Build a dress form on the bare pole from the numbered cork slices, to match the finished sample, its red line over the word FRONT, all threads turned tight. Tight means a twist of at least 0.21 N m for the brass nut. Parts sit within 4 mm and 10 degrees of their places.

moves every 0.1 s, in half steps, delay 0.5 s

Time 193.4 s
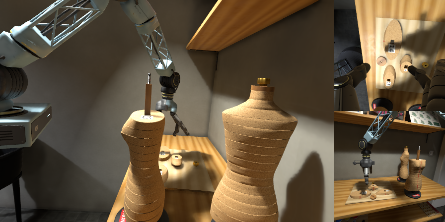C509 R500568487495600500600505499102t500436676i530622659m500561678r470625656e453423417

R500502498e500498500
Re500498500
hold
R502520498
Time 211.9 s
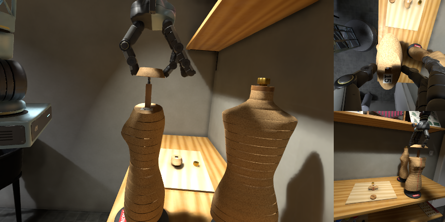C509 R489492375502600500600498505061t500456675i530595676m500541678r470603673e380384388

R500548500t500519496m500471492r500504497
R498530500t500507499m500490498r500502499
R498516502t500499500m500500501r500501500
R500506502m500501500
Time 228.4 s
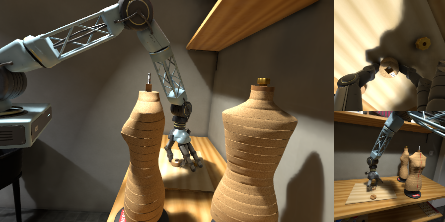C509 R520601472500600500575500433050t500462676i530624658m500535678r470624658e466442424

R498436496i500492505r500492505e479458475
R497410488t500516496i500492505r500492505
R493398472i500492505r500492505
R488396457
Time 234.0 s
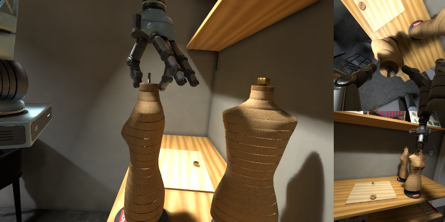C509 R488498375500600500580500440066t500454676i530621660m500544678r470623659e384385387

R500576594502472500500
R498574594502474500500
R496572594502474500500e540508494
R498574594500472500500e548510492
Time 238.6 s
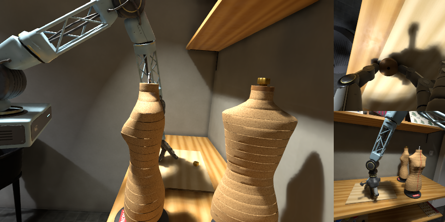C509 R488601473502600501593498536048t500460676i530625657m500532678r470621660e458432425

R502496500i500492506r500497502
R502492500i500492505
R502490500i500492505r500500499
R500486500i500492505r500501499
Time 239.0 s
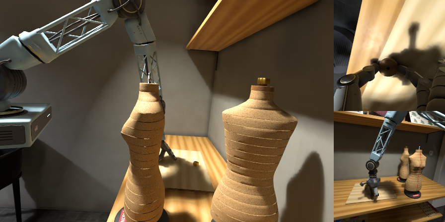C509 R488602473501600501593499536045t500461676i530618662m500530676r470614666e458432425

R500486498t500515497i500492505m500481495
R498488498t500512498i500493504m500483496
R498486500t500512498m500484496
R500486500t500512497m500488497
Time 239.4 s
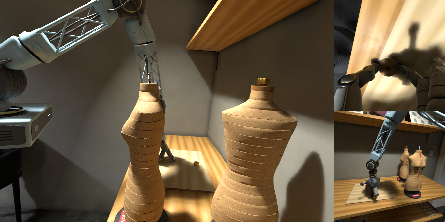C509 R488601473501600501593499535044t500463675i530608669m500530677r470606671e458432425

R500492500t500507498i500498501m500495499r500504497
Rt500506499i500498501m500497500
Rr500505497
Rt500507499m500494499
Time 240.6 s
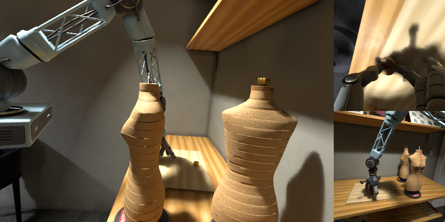C509 R488598473501600501593498536030t500471676i530597676m500525677r470606671e457429423

R500504498500500500500t500502500m500497500r500503498
R502504500500500502500t500501500i500499501m500501500r500499500
Rt500499500r500497502
R502502500500500502500m500501500r500497502
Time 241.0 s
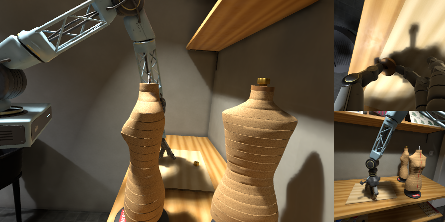C509 R488599473501600500593499536031t500471675i530604671m500526677r470608670e457430424

R500502500t500498500m500501500r500496503
Rt500498500m500502500r500498501
Rt500494500i500501499m500505500r500502499
Rt500488500i500510493m500509500r500509494
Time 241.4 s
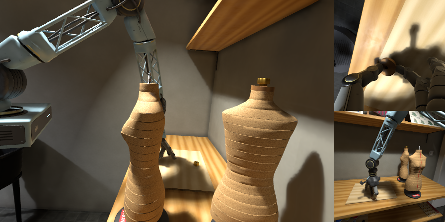C509 R488599473500600500593500536032t500471675i530605671m500526677r470609670e458431424

Rt500483501i500514491m500512501r500512492
Rt500480500i500513491m500513501r500516488
R498492500t500485500i500510493m500511500r500511491
R498480500t500495500i500507494m500507500
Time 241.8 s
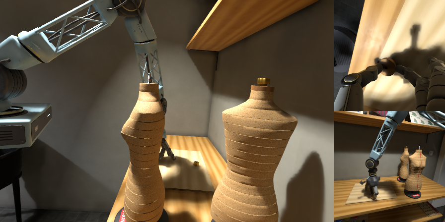C509 R489599473500600500593500536034t500470675i530604672m500528677r470605672e459431423

R498466502t500501500i500505496r500505496
R498456502i500503497
R496454502
R498460502r500501499
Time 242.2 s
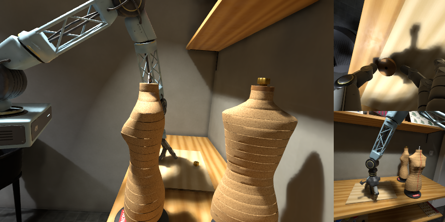C509 R488599473500600500593500536065t500452676i530618663m500541678r470618663e459431423

R498472502
hold
hold
hold
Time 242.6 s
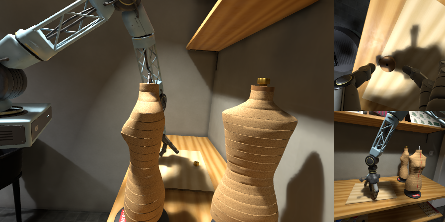C509 R488592473500600500593500536072t500450676i530624658m500546678r470624658e456427421

hold
R498500500496484498500e504504498
R498502500494470498500
R496502500494462498500
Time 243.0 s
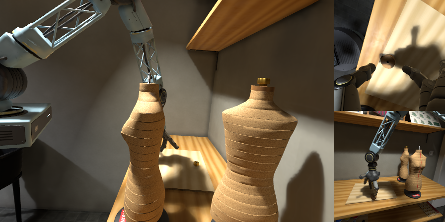C509 R487588473500600500593500536071t500451676i530624657m500546678r470623659e453423419

R496502498494460496500
R494502500494460496500
R496502500494460496500
R496504500494462496500
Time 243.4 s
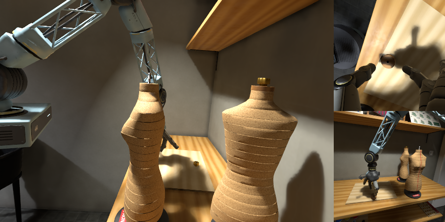C509 R487588474501600499591500542071t500451676i530624657m500546678r470623659e453424419

R496502498496462494500
R494502500496462494500
R496502498496462494500
R494504496496462494500
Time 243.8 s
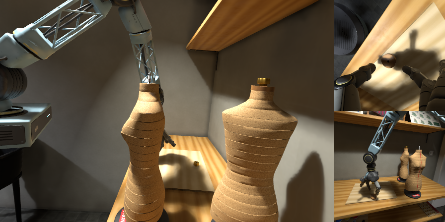C509 R486588473504600495576500566071t500451676i530624657m500546678r470623659e453424420

R494502498496460492500
R494502498496460492500
R494502498498462494500
R496502498498462494500e492494504
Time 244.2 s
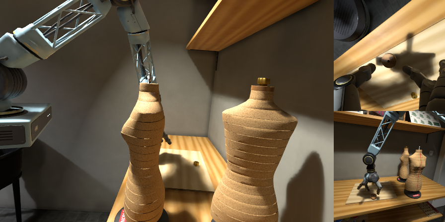C509 R486589473509599494555500584071t500451676i530624657m500546678r470623659e452423421

R496502496498462492500
R496502498500462492500
R494502498500462492500
R496504494500462492500
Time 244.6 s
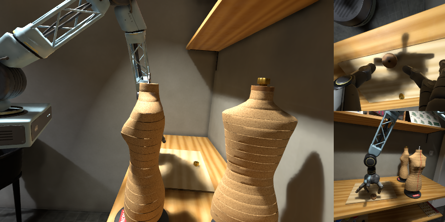C509 R485589473516599495529500596071t500451676i530624657m500546678r470623659e450422424

R494504496500460492500e488492509
R496502496500460494500
R496500496502464494500
R496500498502478496500
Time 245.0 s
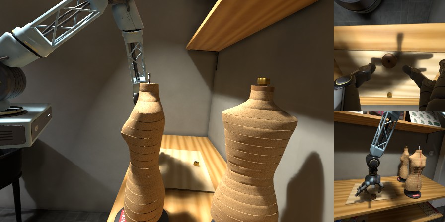C509 R484590472522598500503500600071t500451676i530624657m500546678r470623659e447420425

hold
hold
R502502498500500500500
hold
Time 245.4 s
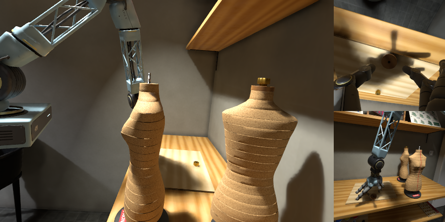C509 R484591472526596506474500597071t500451676i530624657m500546678r470623659e445418427

hold
hold
R506520502500496500500
R512542505500492500500t500502500m500498500
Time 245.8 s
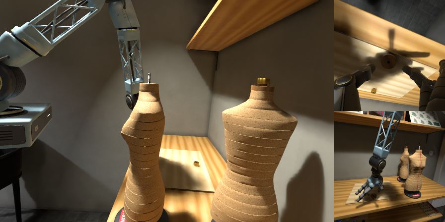C509 R483591472526596509468500595071t500451676i530624657m500546678r470623659e444418427

R514552505500492500500t500505500m500495500
R512540505t500507500m500493500
R506524504t500509500m500491500
R504514502t500510500m500490500
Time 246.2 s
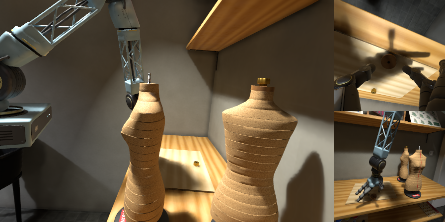C509 R483591472526596509468500595071t500451676i530624657m500546678r470623659e444418427

R502506500t500511500m500489500
Rt500512500m500489500
Rt500502500m500497499
Rt500506498i500496503m500489496r500499501
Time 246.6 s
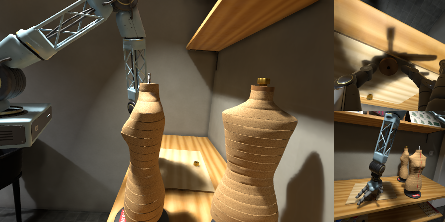C509 R486600472526596510464500593062t500455676i530624657m500541678r470623659e452425428

Rt500511497i500494505m500481494r500495504
Rt500513496i500492506m500479493r500491507
Rt500515496i500492506m500478494r500491507
R500498502i500492506r500492506
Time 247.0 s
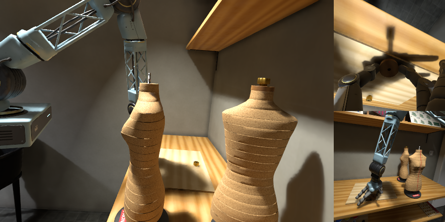C509 R486601473526596510464500593046t500464676i530624657m500533679r470623659e453427428

R500496502i500492505r500492505
R502494500i500492505r500492505
R502492498i500492505r500492505
R500488500i500494504r500492505
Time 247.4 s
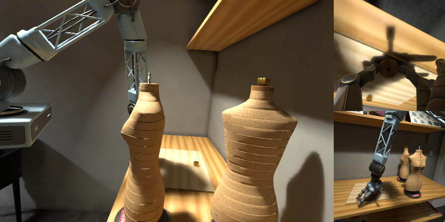C509 R486601473526596510464500593044t500464676i530618662m500531677r470616664e453427428

R498486500i500494504e484486507
R500484500i500493504e482486507
R500484500i500493504e482486505
R500486500i500493504e486488503
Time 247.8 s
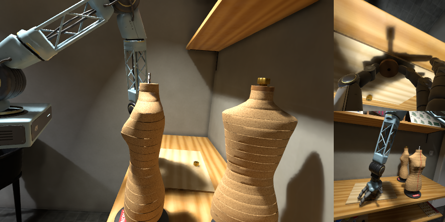C509 R486600473526596510464500593044t500464676i530608668m500532677r470607670e453427428

Re492494504
hold
hold
hold
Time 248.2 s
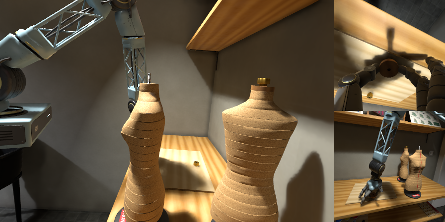C509 R486598473526596510464500593044t500464676i530600673m500532677r470600675e450424429

R500476500
R502454498
R500440496
R500446490
R503448488
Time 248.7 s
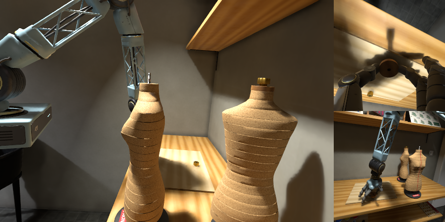C509 R486596473526596510464500593044t500464676i530595677m500532677r470600675e448423429

R503444484500500502500
R503434472498500504500e481464425
R506426456498500506500e470458421
R509418444498502506500e458454418
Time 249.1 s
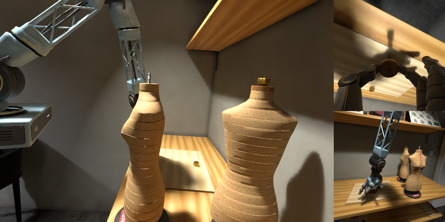C509 R486589472526596510464500593044t500464676i530595677m500532677r470600675e442417429

R511414434498502508500e448454418
R511410430498500508500e439454425
R511408430498500510500e431456439
R509408428498500510500e424458456
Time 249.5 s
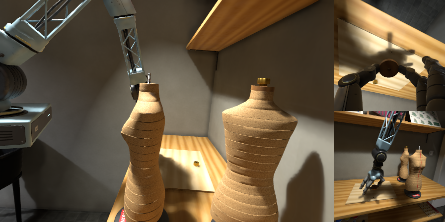C509 R487577469525596510464500593044t500464676i530595677m500532677r470600675e438410417

R511410428498502510500e424464462
R511408428496502508500
R511408428496502508500
R511408428496500508500
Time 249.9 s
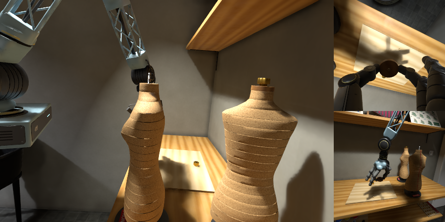C509 R488560456522597508464500593044t500464676i530595677m500532677r470600675e427400401

R511408428498500510500
R511408428496500510500
R511408426496502508500
R511410426496502508500
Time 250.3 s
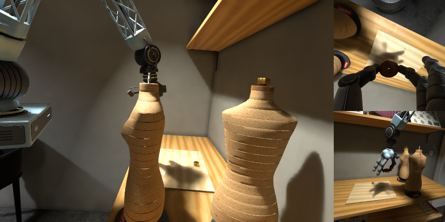C509 R490541442516598506465500594044t500464676i530595677m500532677r470600675e411392393

R511408426496502508500
R513408425496502510500
R513408425496502510500
R514416419496502508500
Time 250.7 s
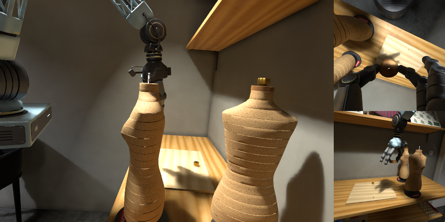C509 R492523428511599505464499593044t500464676i530595677m500532677r470600675e397388389

R512424412496502506500
R512440402496502506500
R513456394
R515474399498500504500
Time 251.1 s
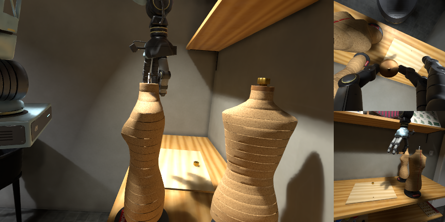C509 R493504414506600503465500594044t500464676i530595677m500532677r470600675e388385389

R510488412
R507496442498502502500
R503500474
hold
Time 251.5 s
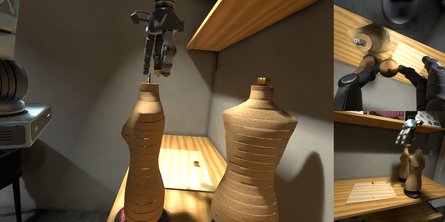C509 R495488397502600501465500594044t500464676i530595677m500532677r470600675e385385388

hold
hold
R474500489
R451500482
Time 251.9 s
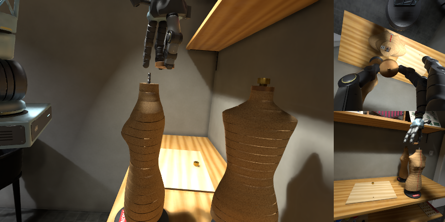C509 R497485380500600501466499594044t500464676i530595677m500532677r470600675e387385385

R447498482
R464498488
R484506491
R490512496
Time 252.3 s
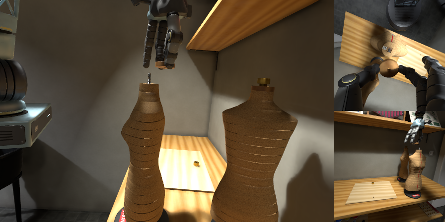C509 R498485379500600500466500594044t500464676i530595677m500532677r470600675e387385385

R494514498
R498514500
R500514500
R500516500
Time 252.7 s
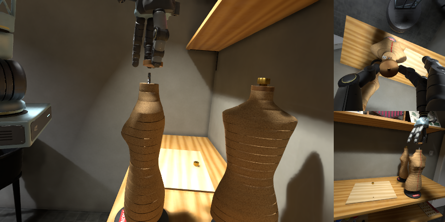C509 R489485376501600500466500594044t500464676i530595677m500532677r470600675e379384388

R500518500
R500522500
R500528500
R500534500t500511497m500484496
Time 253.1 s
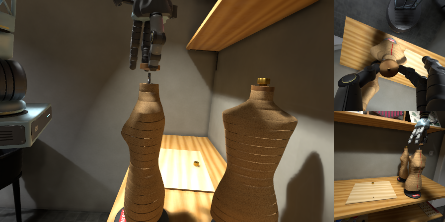C509 R488488375500600500466500594044t500464676i530595677m500532677r470600675e379384388

R500528500t500504499m500494499
R500516500t500499500m500501500
R500506500
Rt500499500
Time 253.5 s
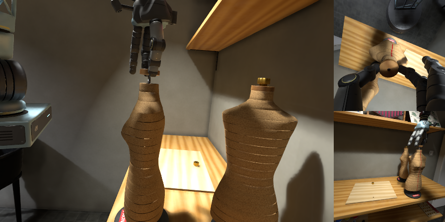C509 R488491375500600500466500594044t500464676i530595677m500532677r470600675e380384388

R500500500t500499500m500500499
Rt500497500m500502500
Rt500492500i500510495m500508500r500508495
Rt500489500i500517491m500512500r500514491
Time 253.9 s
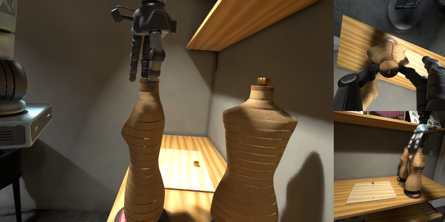C509 R488497375500600500466500594046t500463676i530595677m500533678r470600675e382384387

Rt500493500i500519489m500509500r500518487
R500494500i500515490r500514490
R500476500i500511491r500511491
R502456504t500502500i500511491m500498500r500508494
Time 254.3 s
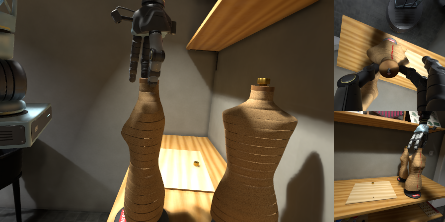C509 R488497375500600500466500594049t500462676i530595677m500534677r470600675e382384387

R511454521t500506500m500494500
R522472539t500509500m500491500
R537512560t500507500m500494500
R545548574i500499501m500494500r500499501
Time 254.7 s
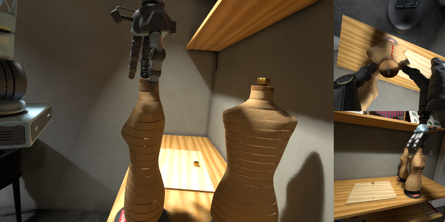C509 R488497375500600500466500594068t500453676i530614666m500544678r470617663e382384387

R550566582500498500500t500501500i500499500m500499500r500499500e569514475
R550568584t500503500m500497500r500500499
R548566582m500496500r500500499
R546566584t500509498i500500499m500487497r500496503
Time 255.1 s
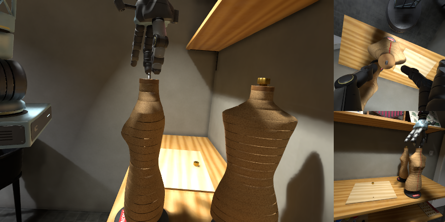C509 R490489379500600500466500594059t500457676i530625657m500540678r470625657e381384388

R548566584t500502500i500505495m500499500r500501500
R548566582t500503500i500506495m500497500r500501500
R548568580t500499501i500507494m500505502r500502498
R548570580i500504497
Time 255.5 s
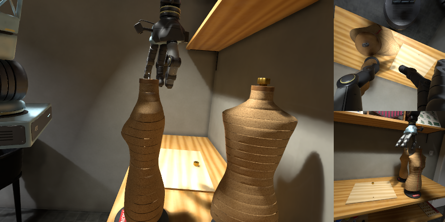C509 R500500395499600499466500594051t500461676i530621660m500535678r470623658e394387384

R546572578i500503497
R545574576
R545578576500498498500
R545578574
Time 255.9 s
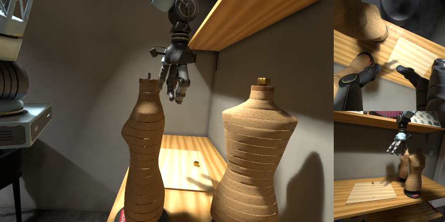C509 R509513412499600499466500594040t500466675i530619662m500530677r470624657e411392383

R543580574
R541582570
R539584568
R541586568
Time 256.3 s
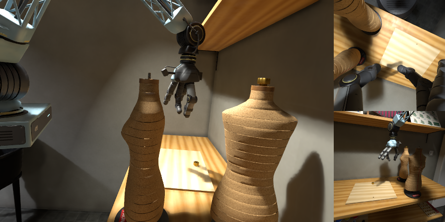C509 R519528427499600500466500594043t500465676i530624658m500532678r470624657e429401386

R539588566
R539590564
R539590564
R539590562502498498500
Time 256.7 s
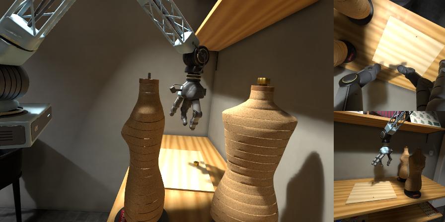C509 R527544442499600499465500594043t500465676i530625657m500532678r470624657e445412393

R537588562
R535584558
R528574547
R521560531
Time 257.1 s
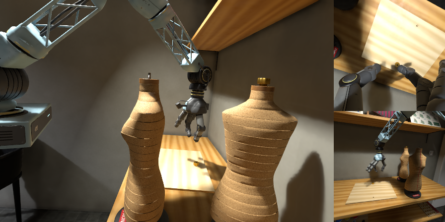C509 R535561456499600499465500594043t500465676i530625657m500532678r470624657e459426403

R509534514
hold
hold
R500498498500500498500
